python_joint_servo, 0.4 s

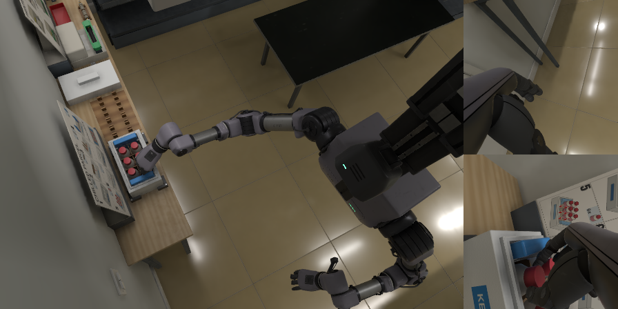R joints 18 38 85 43 -54 -43, 597 -536 978, 31 -34 -89, 86 50 11, 14, tips 16 26 124, 22 65 126, 5 45 63, -12 43 55, -28 41 51. L joints -24 24 128 -150 85 150, 241 204 872, -22 25 -94, -67 66 33, 96, tips 15 12 123, 26 -105 124, 5 -106 125, -16 -106 122, -40 -102 103. Torso joints 527. Base. Camera 633 24 2369, -25 -28 -93, -84 53 7
right.servo_j([0.310, 0.668, 1.484, 0.743, -0.945, -0.743])
right.gripper.move(0.014)
right.move_thumb(0.016, 0.026, 0.124)
right.move_index(0.022, 0.065, 0.126)
right.move_middle(0.005, 0.045, 0.063)
right.move_ring(-0.012, 0.043, 0.055)
right.move_little(-0.028, 0.041, 0.051)
left.servo_j([-0.418, 0.417, 2.236, -2.620, 1.487, 2.618])
left.gripper.move(0.096)
left.move_thumb(0.015, 0.012, 0.123)
left.move_index(0.026, -0.105, 0.124)
left.move_middle(0.005, -0.106, 0.125)
left.move_ring(-0.016, -0.106, 0.122)
left.move_little(-0.040, -0.102, 0.103)
torso.move(0.527)
base.move(0.000, 0.000, 0.000)

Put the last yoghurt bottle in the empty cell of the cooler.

right.gripper.move(0.020)
right.move_thumb(0.015, 0.021, 0.124)
right.move_index(0.022, 0.070, 0.126)
right.move_ring(-0.012, 0.043, 0.056)
